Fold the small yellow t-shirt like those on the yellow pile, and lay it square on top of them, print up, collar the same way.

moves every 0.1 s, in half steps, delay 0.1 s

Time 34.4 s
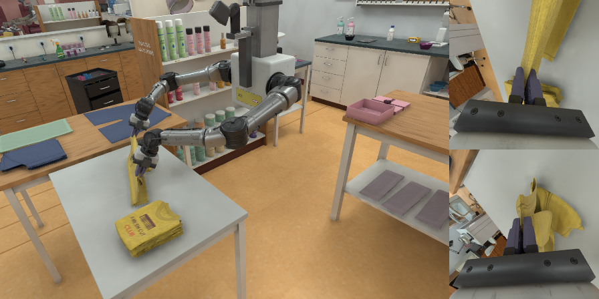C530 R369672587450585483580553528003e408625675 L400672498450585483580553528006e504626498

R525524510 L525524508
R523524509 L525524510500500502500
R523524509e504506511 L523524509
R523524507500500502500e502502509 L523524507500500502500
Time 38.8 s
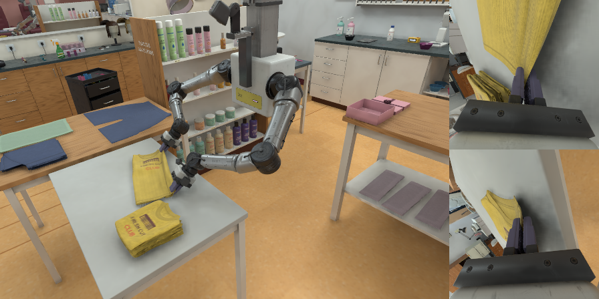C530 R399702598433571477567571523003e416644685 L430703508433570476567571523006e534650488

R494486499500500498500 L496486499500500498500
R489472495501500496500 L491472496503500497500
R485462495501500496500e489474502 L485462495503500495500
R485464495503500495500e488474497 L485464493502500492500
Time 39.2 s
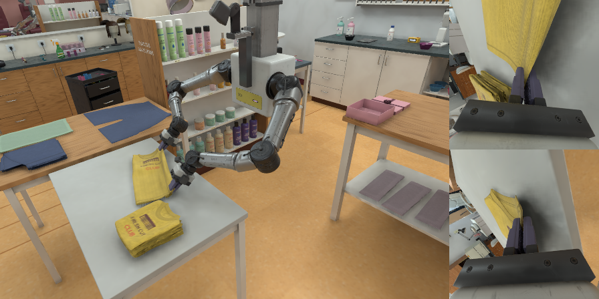C530 R397699597435572477568569524003e415642685 L429699507434572477568570524006e533648487

R485466495503500495500e490476498 L485466495501500494500
R483466494501500494500 L485468495503500495500
R483468494501500494500 L483468492503500495500
R481468494 L483468492501500494500
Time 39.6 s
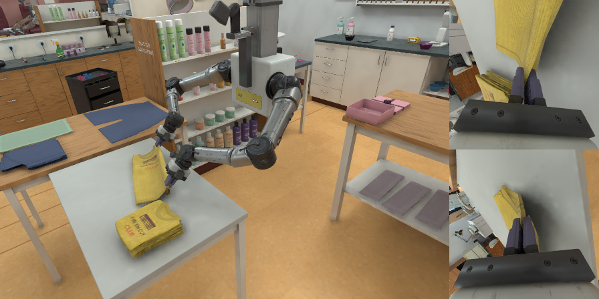C530 R394692596438575478571566525003e413637685 L426692506438575478571566525006e529643486

R479468493503500497500 L481466494501500494500
R479468493501500494500 L479468493501500494500
R477468491501500494500 L475468492501500494500e475470503
R475468490501500494500 L475468490503500495500
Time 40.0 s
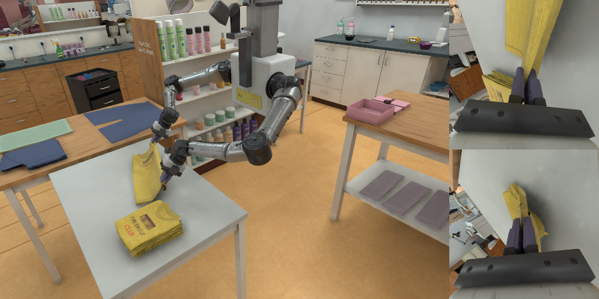C530 R390685595441578479573563526003e412634685 L422685505441578479574563526006e526638486

R474470490503500495500 L474468490503500495500
R472470490503500495500 L474472490501500494500
R471472492501500494500 L471472492501500494500
R471472492501500496500 L472472490501500494500
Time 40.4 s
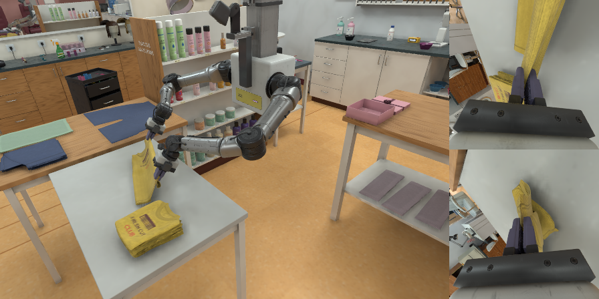C530 R384679593444581480576559527003e410630683 L416679503444581481576559527006e520632487

R472474490501500496500 L472474490501500494500
R472476488501500494500 L472476490501500496500
R472478490 L472478490501500496500
R471480492503500497500 L472480490501500496500
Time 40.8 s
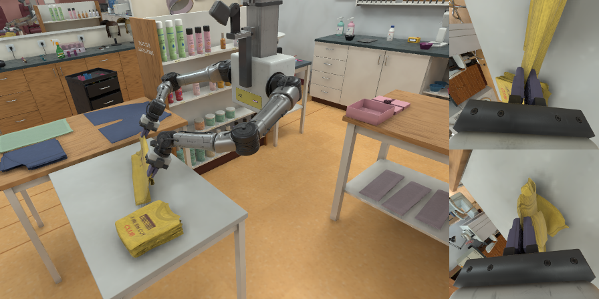C530 R378674590447583481578556527003e409627681 L410674501447583481578556527006e515629490

R472480490503500497500 L472480490501500496500
R472480490501500496500 L472482490503500497500
R470482489501500496500 L470482489
R470484489e494484482 L470484489501500496500
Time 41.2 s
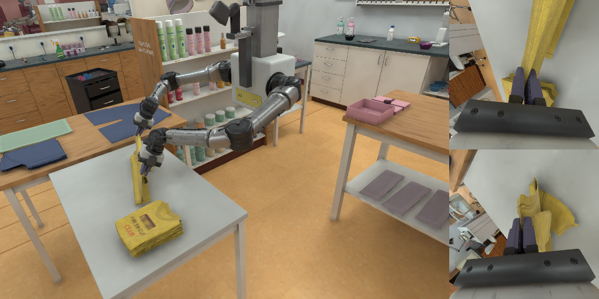C530 R373670588449584482580554528003e408626678 L404670498449585483580553528006e509626494

R470484489501500496500 L470484489
R469484491501500496500 L468484489501500496500
R469486491501500496500 L470488489
R472490490 L471488492501500496500
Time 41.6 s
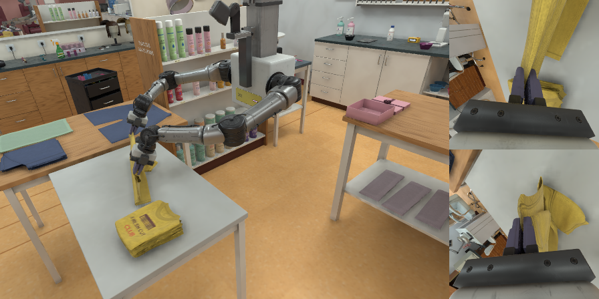C530 R366667586452586483581551529003e407623674 L398667496452586484581551528006e503624499

R481494492500500498500 L483494494
L492496498
hold
R502500500
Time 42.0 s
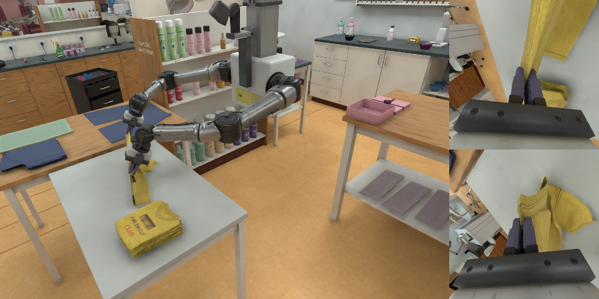C530 R363665585453586483582550529003e407622672 L394666495453587484582550528006e498622504

hold
hold
hold
hold
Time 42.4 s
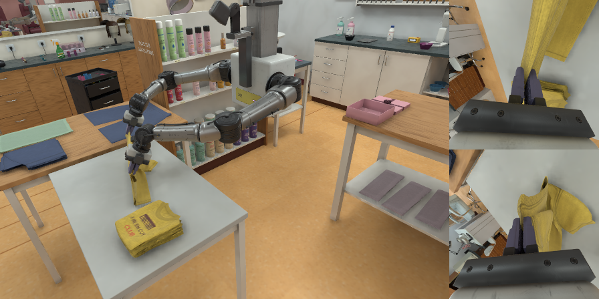C530 R363665585453586483582550529003e407622672 L394666495453587484582550528006e498622504

hold
hold
hold
hold
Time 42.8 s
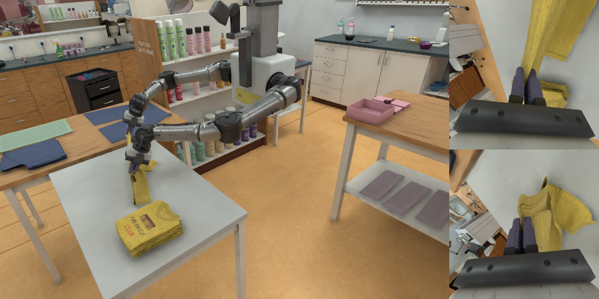C530 R363665585453586483582550529003e407622672 L394666495453587484582550528006e498622504

hold
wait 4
R505506503 L508506502
R513512505 L515512505500498502500
R519518508 L521518507
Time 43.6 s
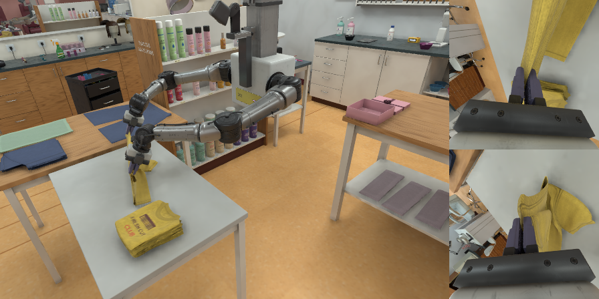C530 R363666585453586483581550529003e407622672 L395666495453587484582550528006e499622503

R519518508500500502500 L521518507
R517518508 L519518506
R517518506 L519518506500498502500
R517520506 L521518507e520506482
